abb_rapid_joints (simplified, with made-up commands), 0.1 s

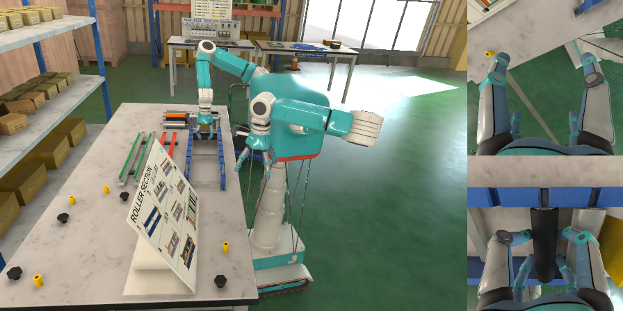R joints 109 50 -110 123 -83 56 52, 360 -146 908, 1 1 -100, -81 -58 -1, 50, tips 0 -32 122, 31 0 123, 0 31 123, -31 0 122. L joints 96 116 -79 133 -66 92 -41, 276 421 1066, 0 0 -100, 21 -98 0, 126, tips 0 73 123, 73 0 123, 0 -73 123, -73 0 123. Torso joints 425. Base. Camera 586 1228 1586, -24 -84 -49, -97 24 6
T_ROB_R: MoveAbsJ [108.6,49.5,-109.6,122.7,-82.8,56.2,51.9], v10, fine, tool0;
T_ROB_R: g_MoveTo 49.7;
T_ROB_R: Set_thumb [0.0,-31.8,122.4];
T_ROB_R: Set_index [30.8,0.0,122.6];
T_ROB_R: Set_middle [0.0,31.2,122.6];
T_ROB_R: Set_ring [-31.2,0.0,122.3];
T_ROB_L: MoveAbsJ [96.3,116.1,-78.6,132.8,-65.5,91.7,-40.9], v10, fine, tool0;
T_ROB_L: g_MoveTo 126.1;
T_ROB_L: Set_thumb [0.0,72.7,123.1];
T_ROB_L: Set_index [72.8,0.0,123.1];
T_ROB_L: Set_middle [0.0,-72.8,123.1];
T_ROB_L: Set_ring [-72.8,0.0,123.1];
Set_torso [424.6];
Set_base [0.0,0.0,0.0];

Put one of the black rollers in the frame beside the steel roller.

T_ROB_R: MoveAbsJ [108.5,49.5,-109.7,122.8,-83.1,56.1,52.0], v20, fine, tool0;
T_ROB_R: g_MoveTo 42.8;
T_ROB_R: Set_thumb [0.0,-30.9,121.9];
T_ROB_R: Set_index [29.2,0.0,122.0];
T_ROB_R: Set_middle [0.0,29.7,122.0];
T_ROB_R: Set_ring [-29.8,0.0,121.8];
Set_base [0.2,0.0,0.0];
